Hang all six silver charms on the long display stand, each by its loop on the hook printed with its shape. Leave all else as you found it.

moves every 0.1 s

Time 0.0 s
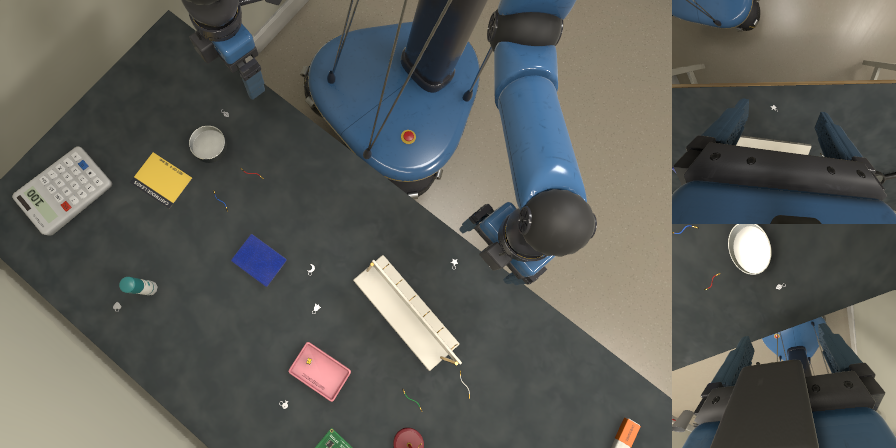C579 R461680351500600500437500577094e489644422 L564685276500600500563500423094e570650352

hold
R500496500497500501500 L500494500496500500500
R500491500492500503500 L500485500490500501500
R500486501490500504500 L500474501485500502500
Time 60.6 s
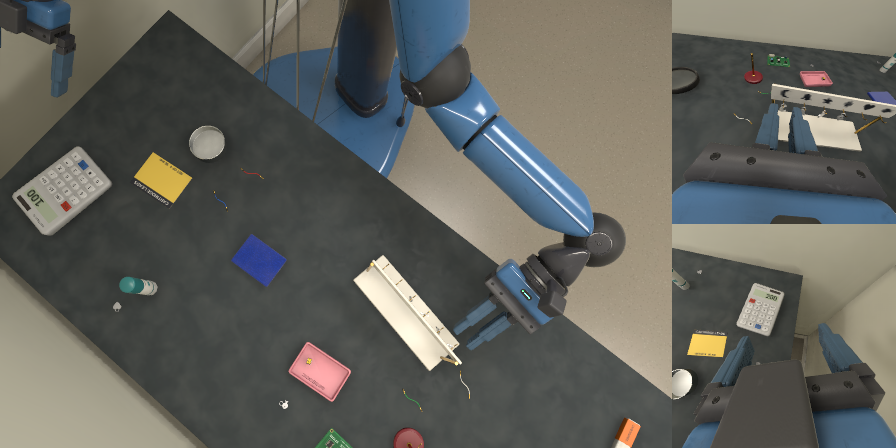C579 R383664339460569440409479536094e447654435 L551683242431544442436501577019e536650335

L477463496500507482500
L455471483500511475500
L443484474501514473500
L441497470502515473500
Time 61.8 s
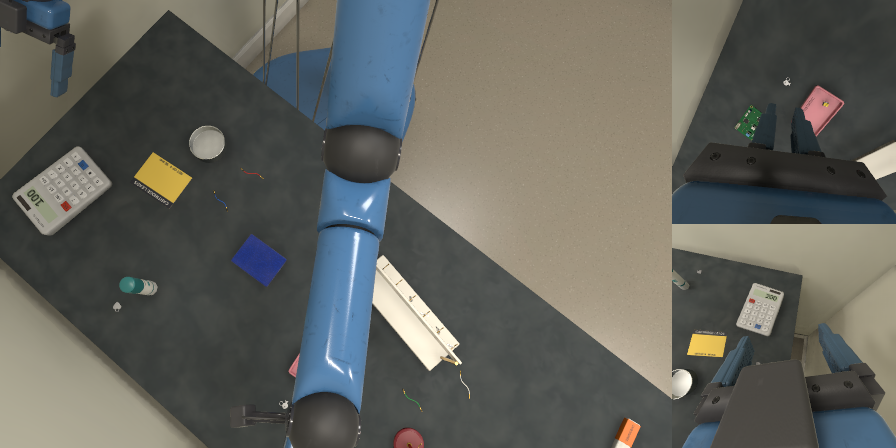C579 R382664339460569440409479536094e447654435 L488689214487599489526514596024e508634299

L481527494507513489500
L489521499505510492500
L496515503504507495500
L499508503
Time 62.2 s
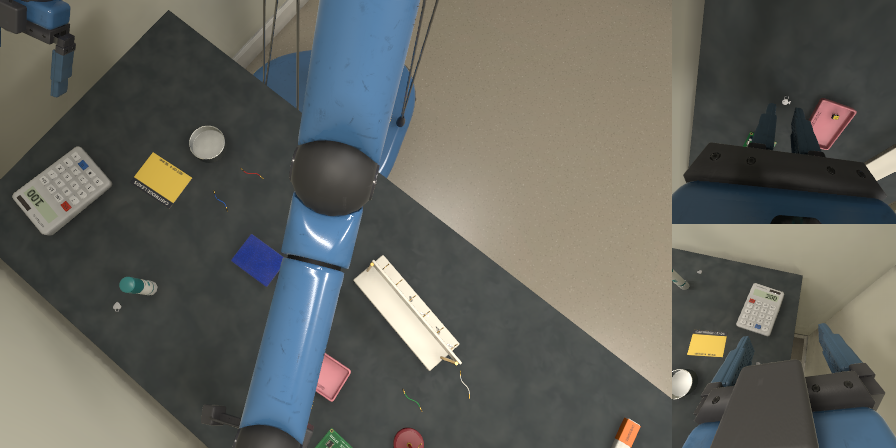C579 R383664339460569440409479536094e447654435 L483698212499600499541501591024e501624289

L501502501
hold
L501499500500500500500
L500501500500499500500
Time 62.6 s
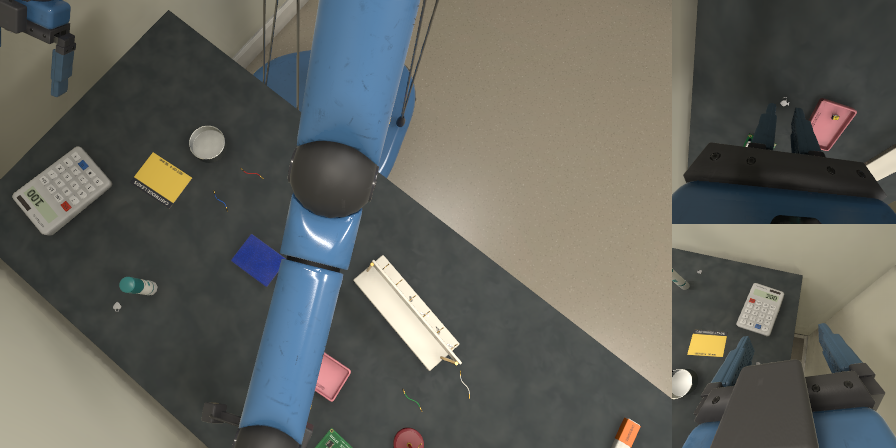C579 R383664339460569440409479536094e447654435 L483699213500600500542500591024e501624289

L500508500500496500500
L501513501500494500500
L501513501500496500500
L501510501
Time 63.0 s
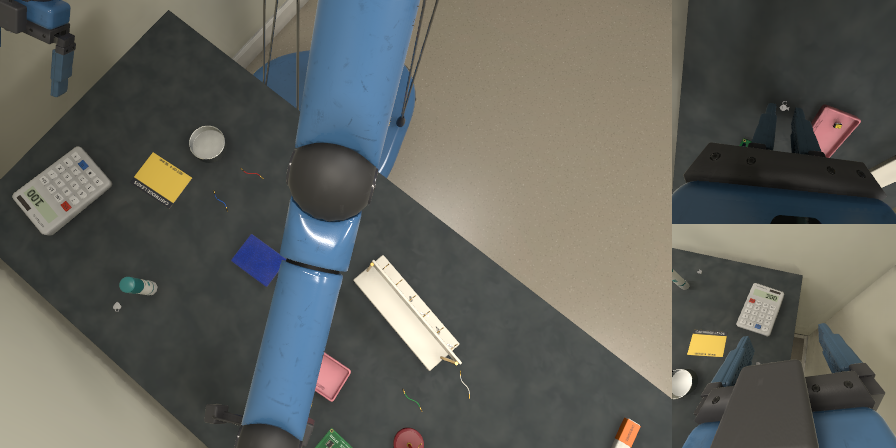C579 R383664339460569440409479536094e447654435 L483704213500600500537500593024e501622287

L501507500
L500504500
L500502500
hold
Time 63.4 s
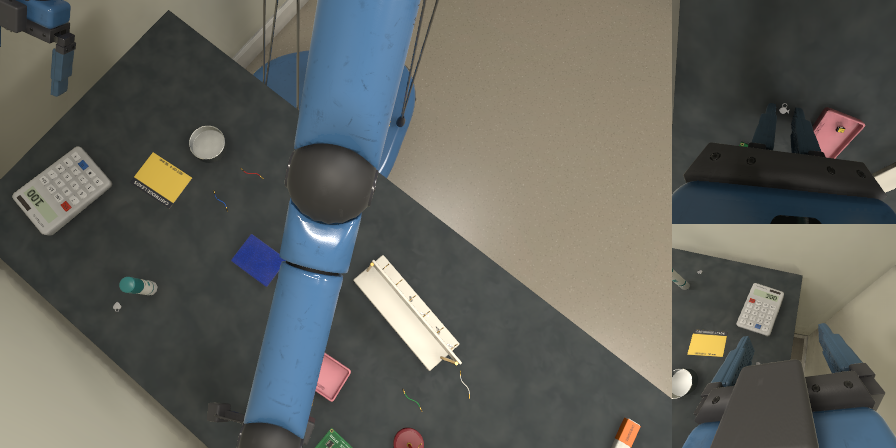C579 R383664339460569440409479536094e447654435 L483705213500600500536500593024e501621286

hold
L500502500500500500486
hold
hold
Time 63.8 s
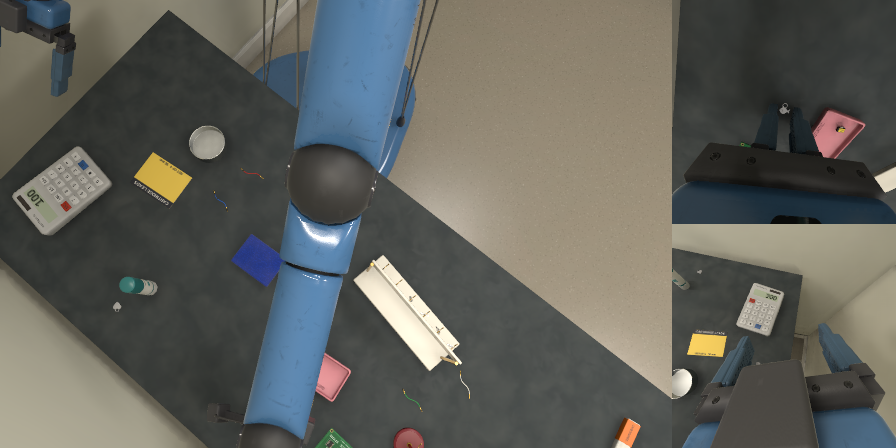C579 R383664339460569440409479536094e447654435 L483705213500600500536500593014e501621286

hold
L500501500
L500498500
L500493500500500500496
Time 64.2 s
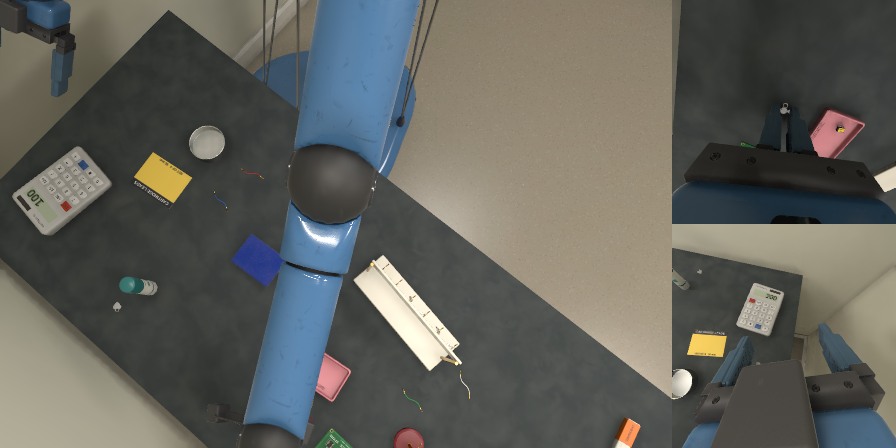C579 R383664339460569440409479536094e447654435 L483705213500600500536500593013e501621287

L500488500
L500488501
L500493501
hold
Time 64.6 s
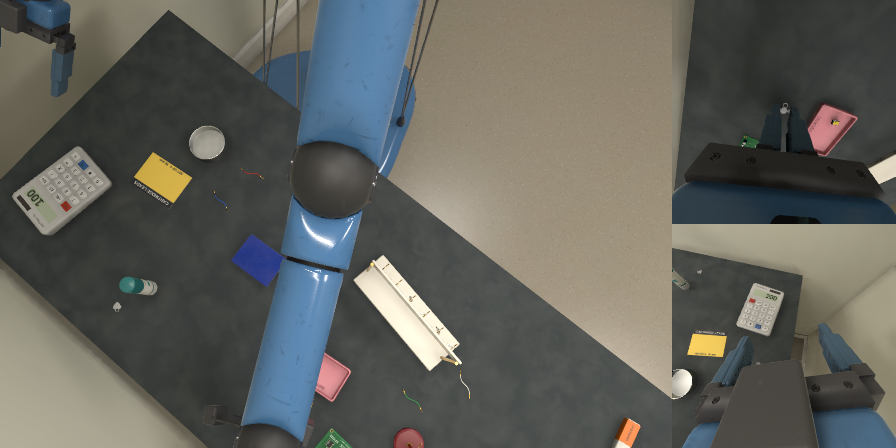C579 R383664339460569440409479536094e447654435 L483701213500600500536500593013e501623289

hold
hold
L501498500500499500500
L502495502500498500500
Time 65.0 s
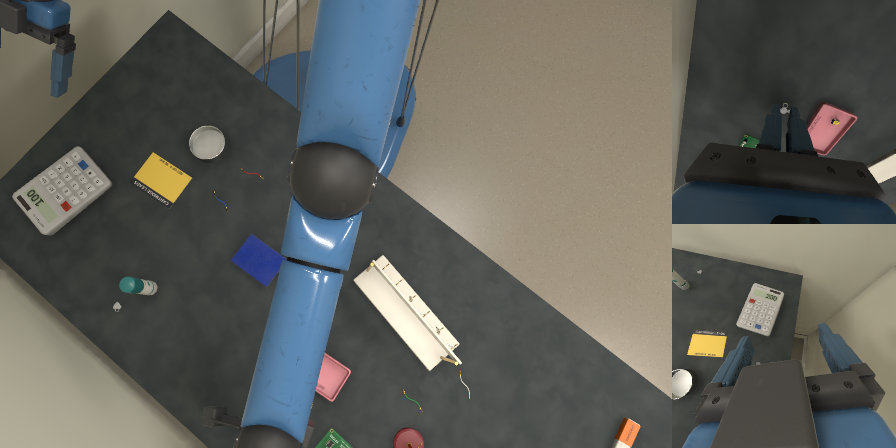C579 R383664339460569440409479536094e447654435 L483700213500600500535500593013e501623289

L504489505499496500500
L506483508499494500500
L511479514499492500500
L515475519499490500500
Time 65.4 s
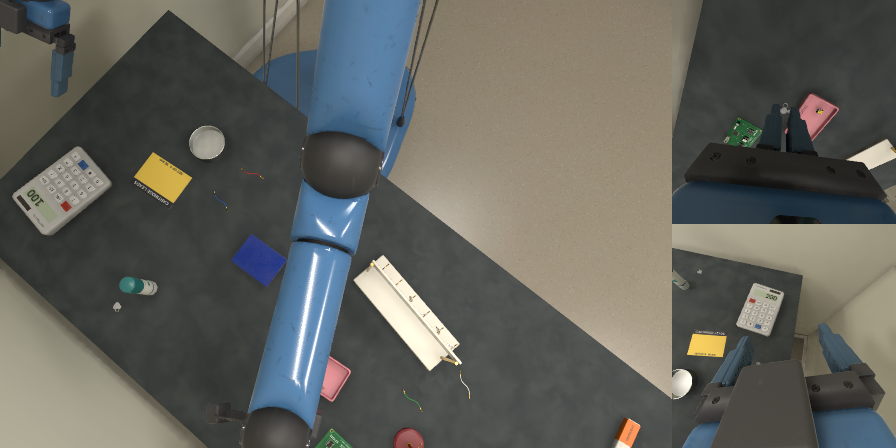C579 R383664339460569440409479536094e447654435 L487692218500600498525502597013e504631295

L518474522499488501500
L519474524499487501500
L520477525499488500500
L520479525499488500500
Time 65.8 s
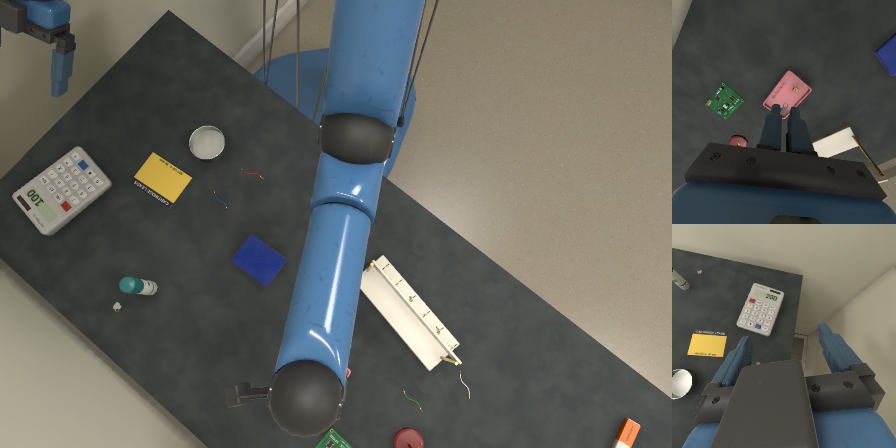C579 R383664339460569440409479536094e447654435 L495681228499600495507505600013e508640307

L519482524498489502500
L518485523497490503500
L516487520496491504500
L514490517496493505500
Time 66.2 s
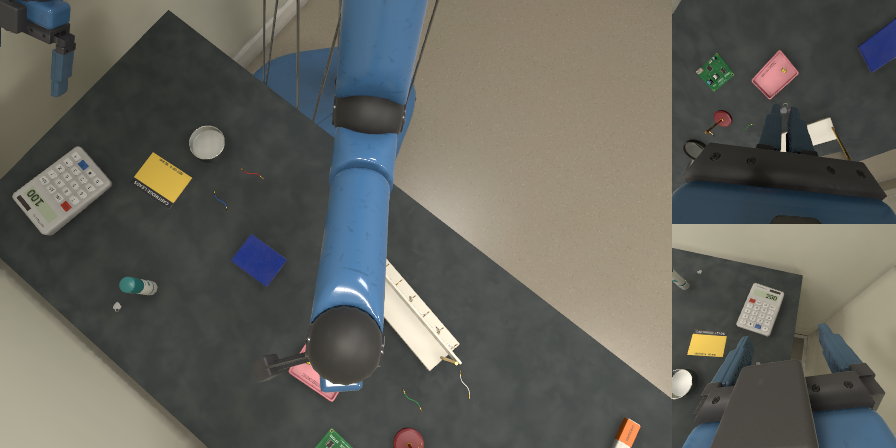C579 R383664339460569440409479536094e447654435 L502675238495599488492511599013e513646317

L512492516496494507500
L512492515496494508500
L513493515496494509500
L513494516495494510500
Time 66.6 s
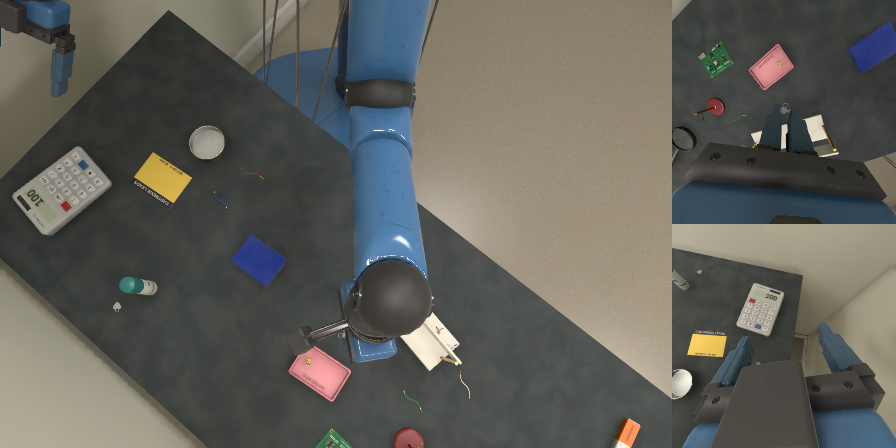C579 R383664339460569440409479536094e447654435 L507672244485597482482515597013e517649326

L512494516495494510500
L512494516496495510500
L512495515496495510500
L511497515496495509500
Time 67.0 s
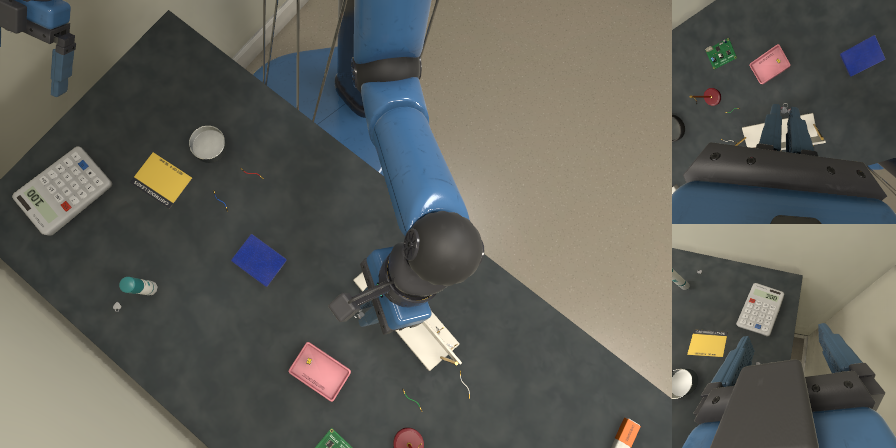C579 R383664339460569440409479536094e447654435 L513669252471591472470519593013e520652337

L511498515496495509500
L511498514496495510500
L511498514497495510500
L511499514497495509500
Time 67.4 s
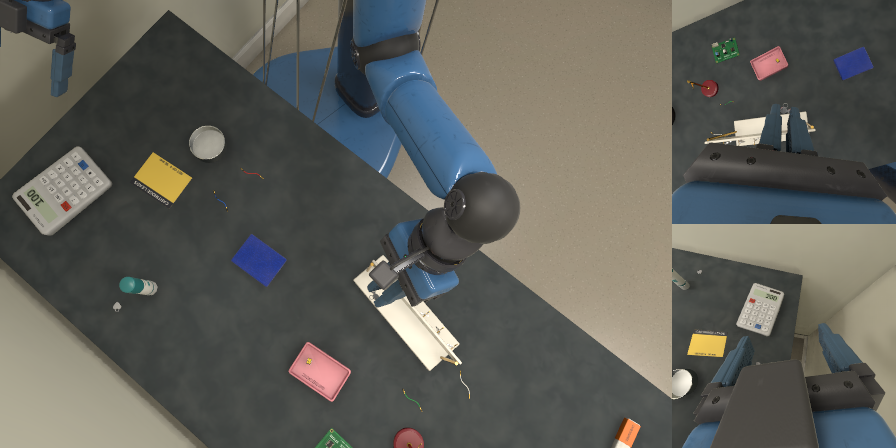C579 R383664339460569440409479536094e447654435 L518668258460584464460519590013e520653347

L511500514497496509500
L510501514497496509500
L510502513497496509500
L510503513497496509500
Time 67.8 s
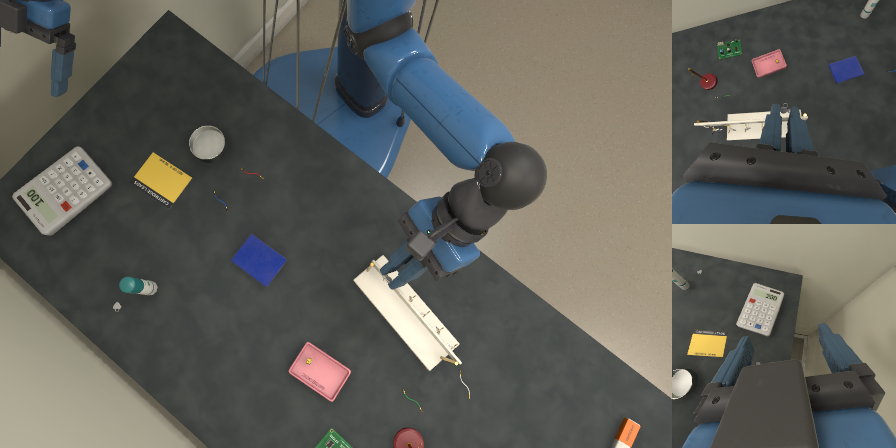C579 R383664339460569440409479536094e447654435 L522668264452577458453518586013e517654354

L510505514497496510500
L509506514497496510500
L509508513497496510500
L508511513498497511500
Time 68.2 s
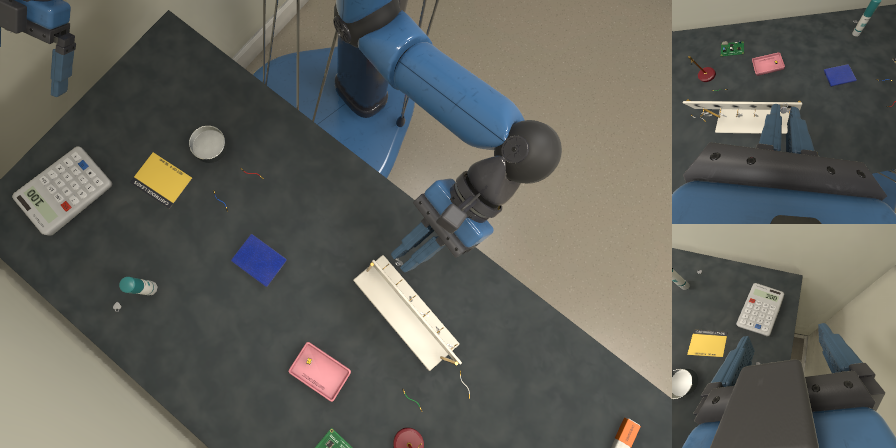C579 R383664339460569440409479536094e447654435 L527672271443565450444513582013e513654360

L506513511498497511500
L503516509497496511500
L500517505497497511500
L497516501498497510500
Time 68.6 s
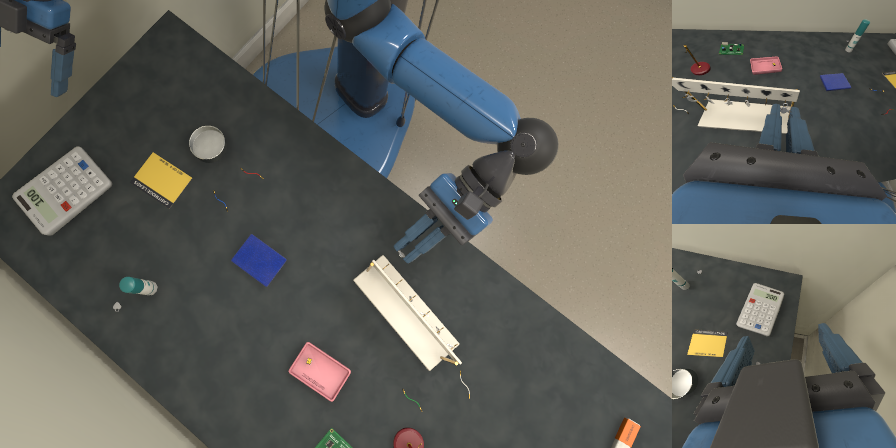C579 R383664339460569440409479536094e447654435 L528679274435552445438506579013e510653362

L496514498499497509500
L495512497499498508500
L496508497498499506500
L497505498499499504500
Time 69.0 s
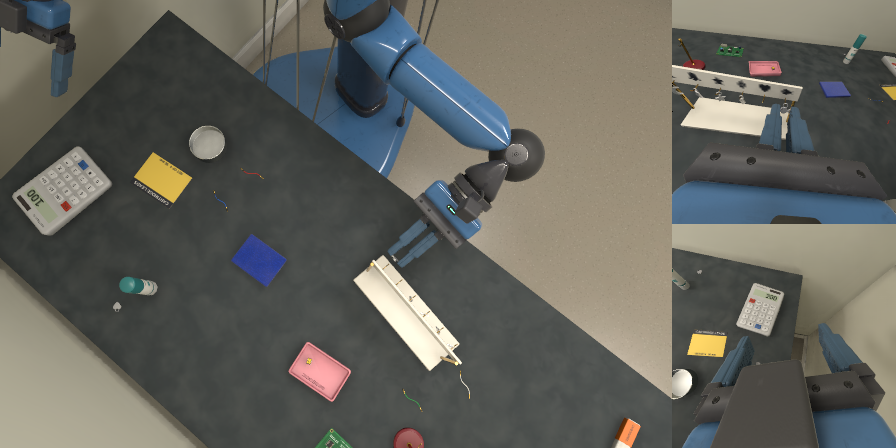C579 R383664339460569440409479536094e447654435 L526684272431543442436501577013e509653362

L498503499500499502500
hold
hold
hold
L498502499500500501500
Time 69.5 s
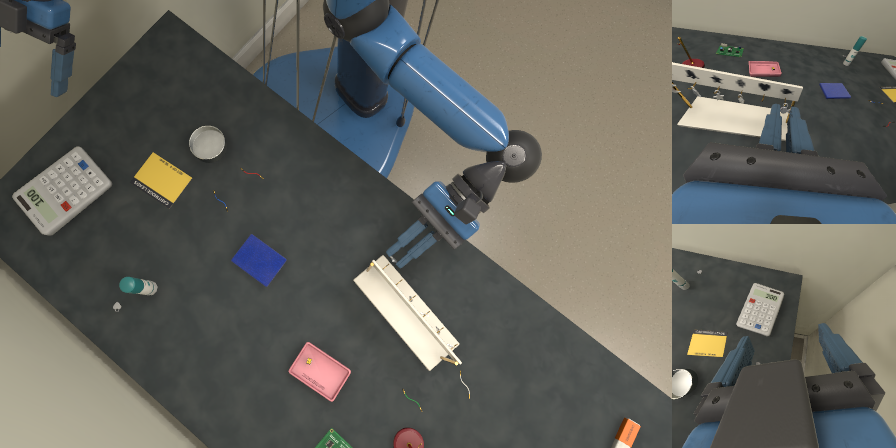C579 R383664339460569440409479536094e447654435 L525684272431543442435500576013e509653363

L497504498
L497504497
L497503497
L497503498
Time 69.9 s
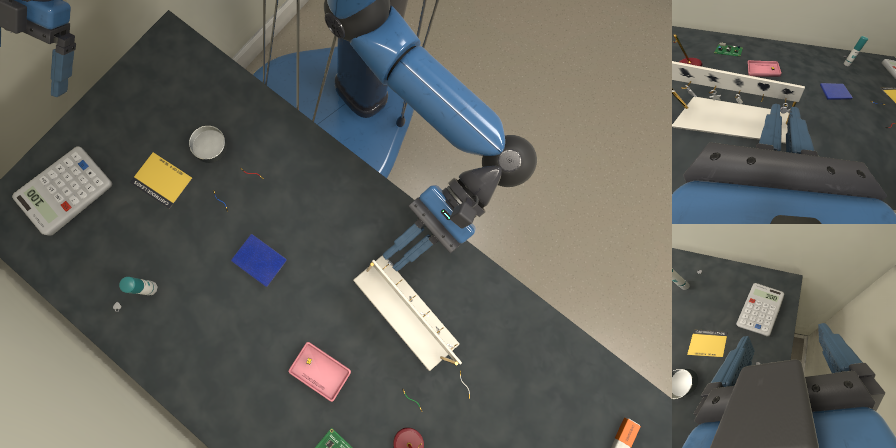C579 R383664339460569440409479536094e447654435 L524686271431542442435500576013e509653363

L498503498
L498503498
L498502499
hold
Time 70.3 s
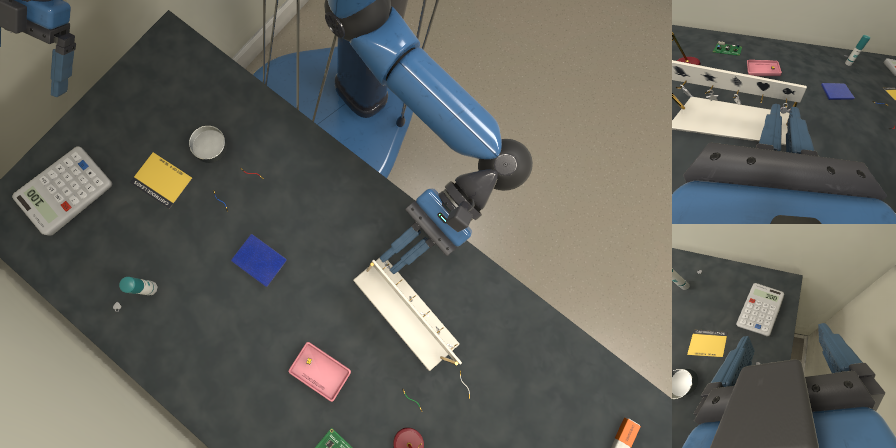C579 R383664339460569440409479536094e447654435 L523687270431542441435500576013e510653363

hold
hold
L500500500500500500510
L500500500500500500508
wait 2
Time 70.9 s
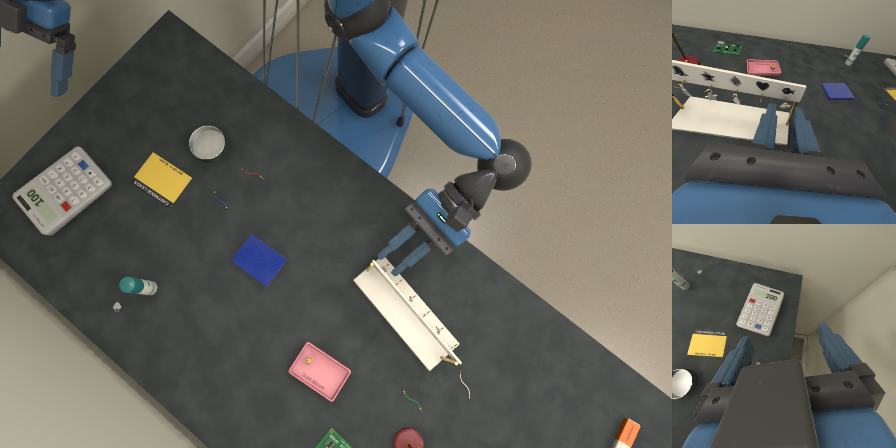C579 R383664339460569440409479536094e447654435 L523687270431542442435500576023e509653363

hold
hold
hold
hold
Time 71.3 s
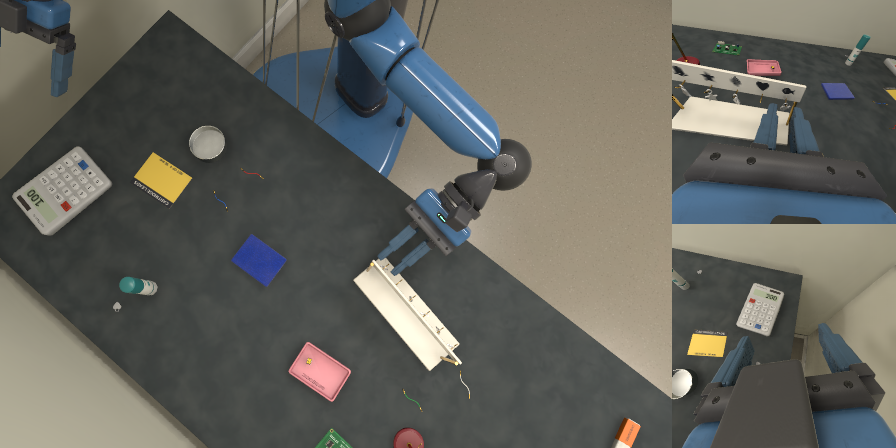C579 R383664339460569440409479536094e447654435 L523687270431542442435500576021e509653363

hold
L504495503
L508488506499501499535
L511477510497503494500
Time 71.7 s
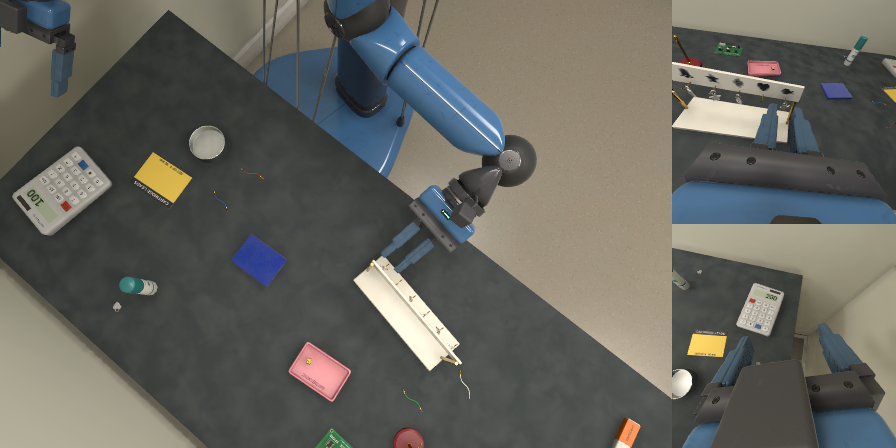C579 R383664339460569440409479536094e447654435 L525685272431542442436501577021e509653363

L509467510494506489500
L490461495489512480500
L468460479485517472500
L451468476484520471500
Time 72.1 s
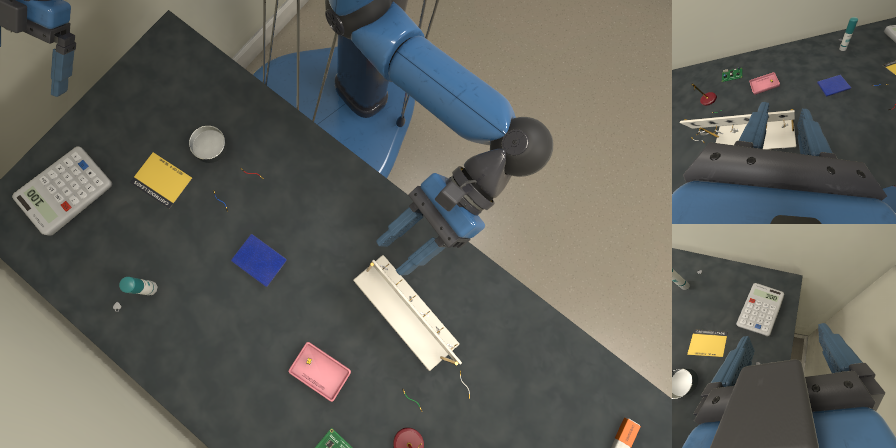C579 R383664339460569440409479536094e447654435 L520669270436554446454530584050e510653364

L443477479485521472500
L441483490485523473500
L441488503486524474500
L442491509487526474500
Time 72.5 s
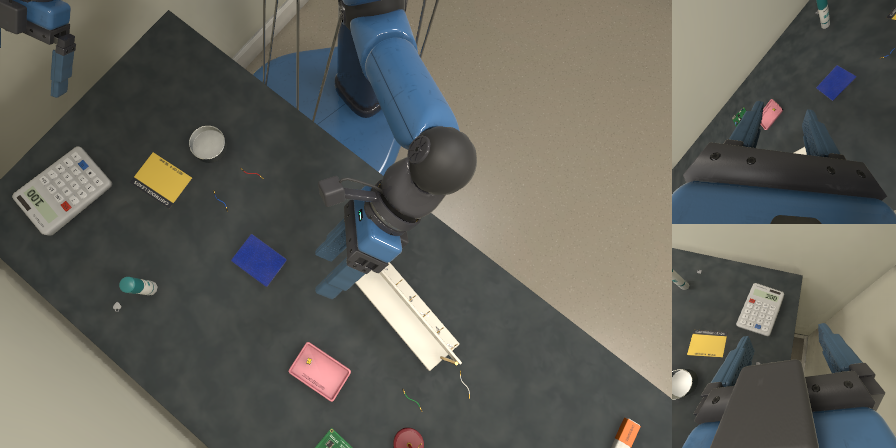C579 R383664339460569440409479536094e447654435 L495661265445569453503558582056e516653364

L441494509487529473500
L441497505489532473500
L440500501490533474500
L441503497491534475500
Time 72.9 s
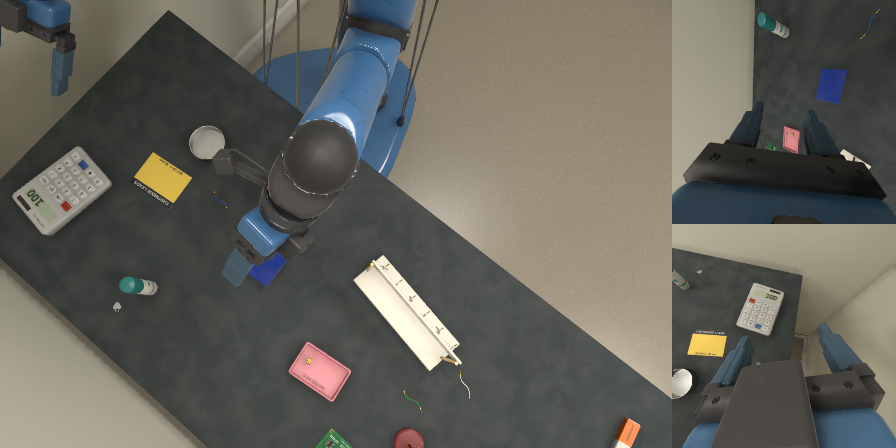C579 R383664339460569440409479536094e447654435 L469659267457583463561556555056e516654352

L441505495493535476500
L441507494495537478500
L442509492497538479500
L443511491498538480500
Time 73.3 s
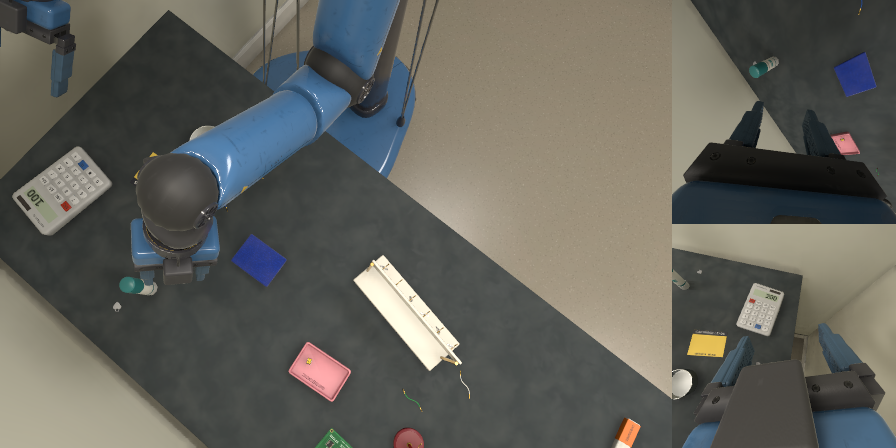C579 R383664339460569440409479536094e447654435 L443663264472593476595530505056e500649332

L443514490499538482500
L446517490501538484500
L451519490502536486500
L457520491502533488500
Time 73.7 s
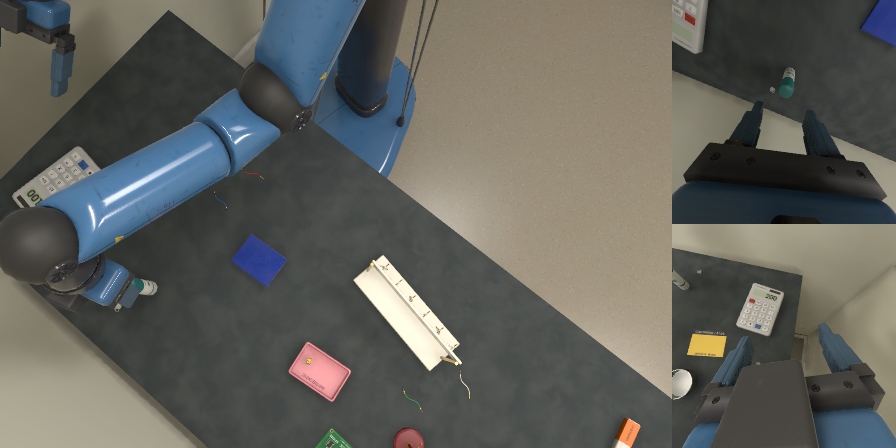C579 R383664339460569440409479536094e447654435 L419670259487599489587506451056e480638318

L465522492503530490500
L471523493504527492500
L480521495504522494500
L491517498503515496500
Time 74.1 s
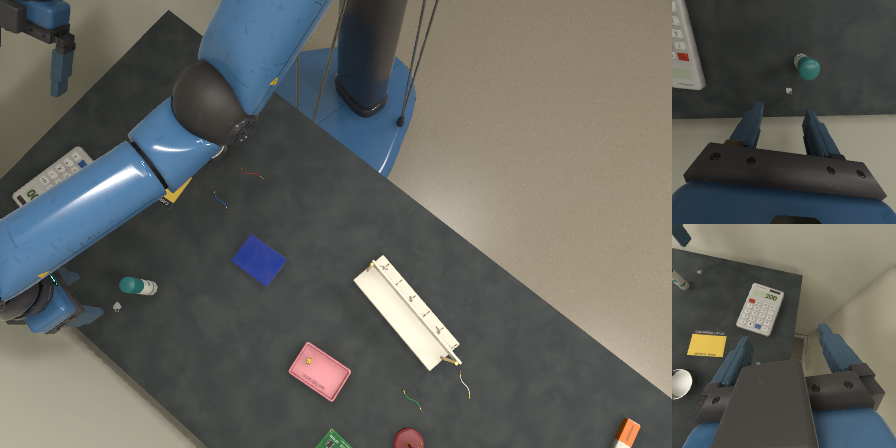C579 R382664339460569440409479536094e447654435 L406679256498600498563500422056e466623310

L497512499501509498500
hold
L500500500500500501500
hold
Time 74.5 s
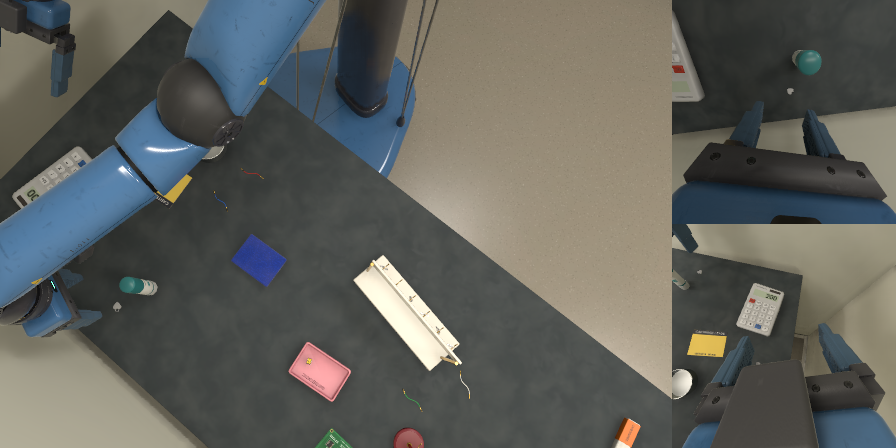C579 R383664339460569440409479536094e447654435 L404683256500600500553499415056e464621309

hold
R500502500 L500502500
R500509500e500509499 L500509500e500509500
R500518500e500518499 L501518500e500518500
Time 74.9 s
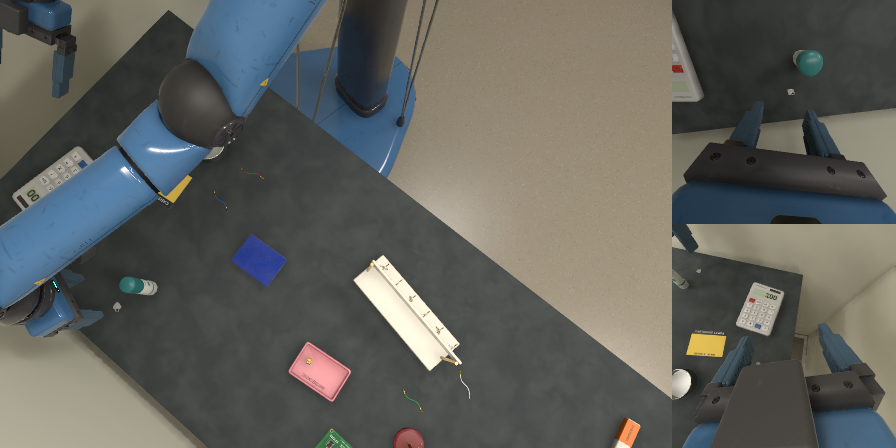C579 R383665339460569440409479536094e447655435 L404684256500600500554500416056e465623309

R500523500e500521500 L501523500e500521500
R500523500e501520501 L500523499e500519500
R500522500e500520500 L500521500e500519500
R500519500e500520499 L500519500e500520500
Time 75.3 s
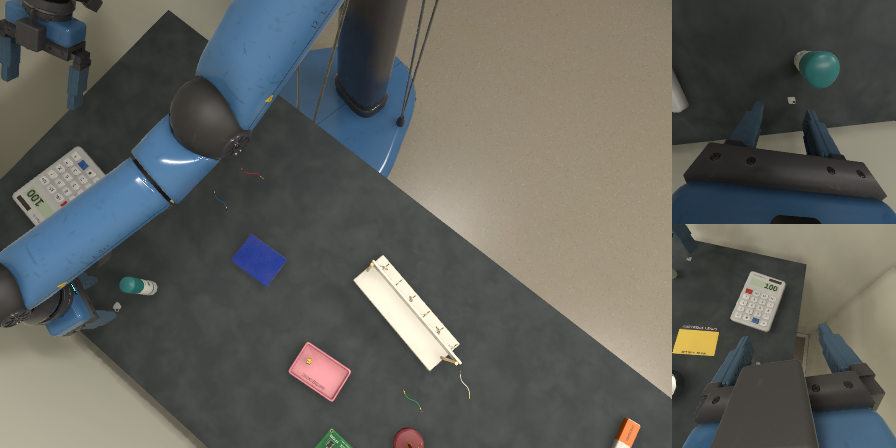C579 R382677339460569440409479536094e448664436 L405695256500600500554500416056e465632308

R501514501e499520498 L500514500e500520500
R501506501e498513498 L500506500e500514500
R500501500
hold
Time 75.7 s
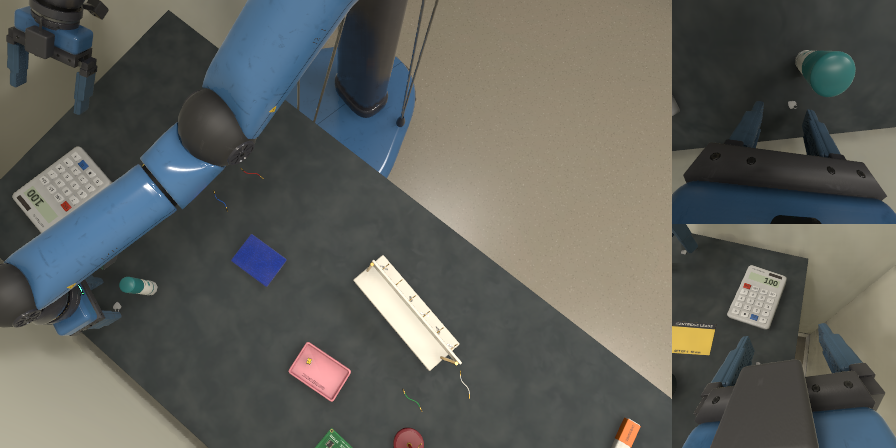C579 R383680339460569440409479536094e447670435 L405699255500600500554500416056e465638309

hold
hold
L500508502
L500515502
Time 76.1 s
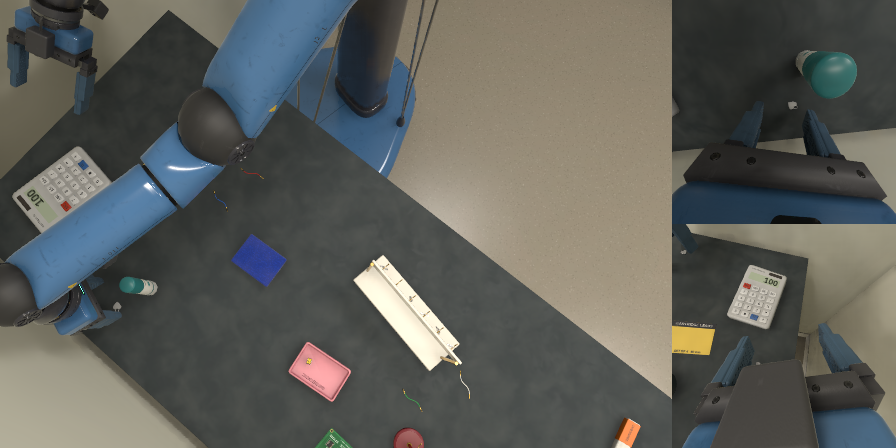C579 R383680339460569440409479536094e447670435 L405700256500600500554500416056e465638309

L501515502
L500510501
L500507500
L500503500
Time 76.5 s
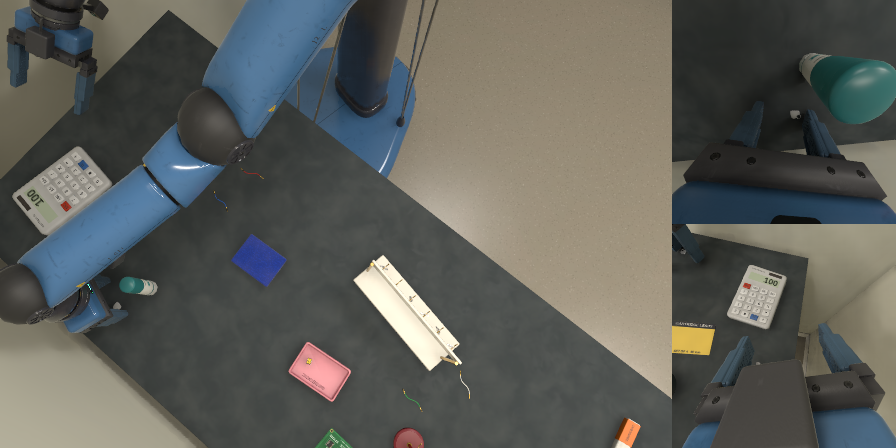C579 R383680339460569440409479536094e447670435 L405705256500600500554500416056e465637309

L498501504
L496501508
L494501512
L494501515
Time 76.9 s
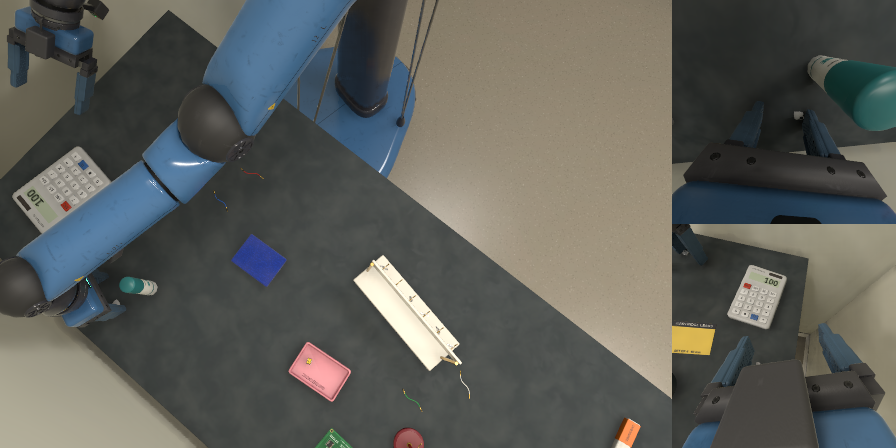C579 R383680339460569440409479536094e447670435 L404705258500600500554500416056e464638310

L494501517
L493501518
L494501518
L495501520
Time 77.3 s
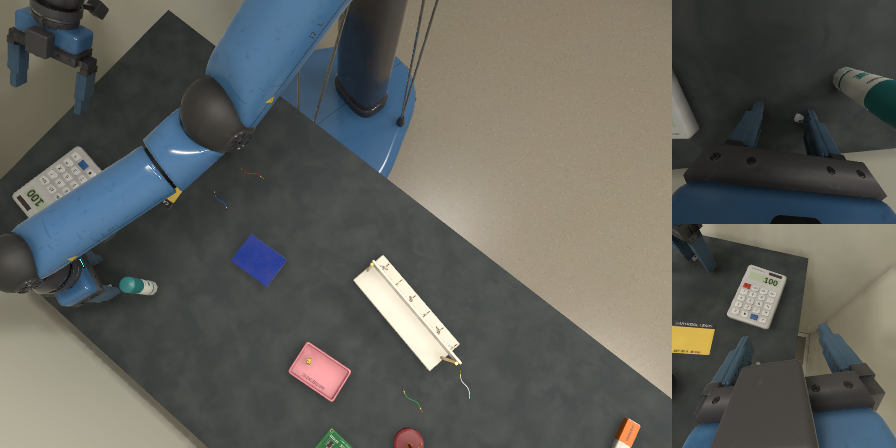C579 R383680339460569440409479536094e447670435 L400705267500600500554500416056e464641315

L496501520
L497501520
L498501519
L498501517
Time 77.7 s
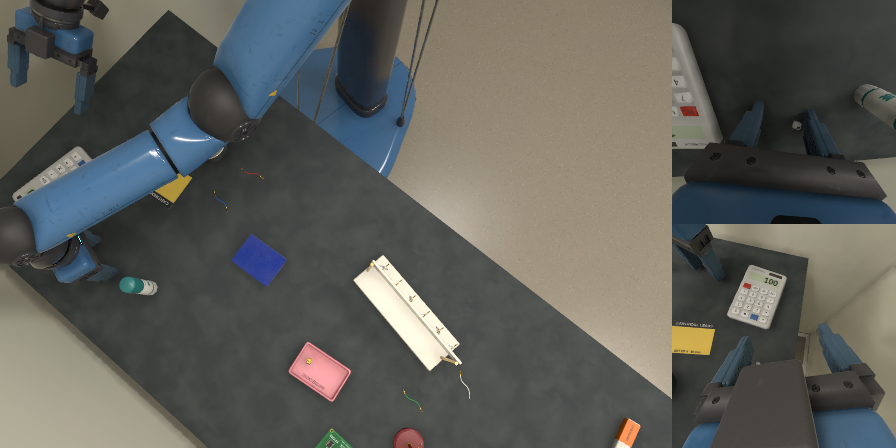C579 R383680339460569440409479536094e447670435 L399705275500600500554500416056e465645320

L498501513
L499500508
L501497504
L502492499
